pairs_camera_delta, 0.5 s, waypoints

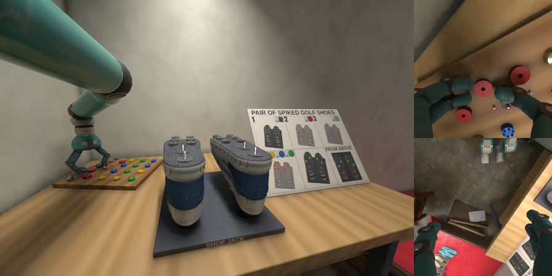R 325 -89 -5, 0 98 19, -69 -14 71, 126, tips 0 -75 146, 12 74 147, -12 74 147. L -470 130 562, 0 98 19, 56 -15 81, 30, tips 0 24 129, 12 -22 130, -12 -22 130. Base. Head 46 11. Camera 258, 0 -98 -19

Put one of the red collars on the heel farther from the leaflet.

R: position x=+0 y=+0 z=+0 | L: position x=+0 y=+4 z=+1 rotation rx=+0.1 ry=+0.0 rz=+0.0 grip=-6 thumb thumb_x=+0 thumb_y=-5 thumb_z=+0 index index_x=+0 index_y=+5 index_z=+0 middle middle_x=+0 middle_y=+5 middle_z=+0 | base forward=+0 left=+0 turn_left=+0.0
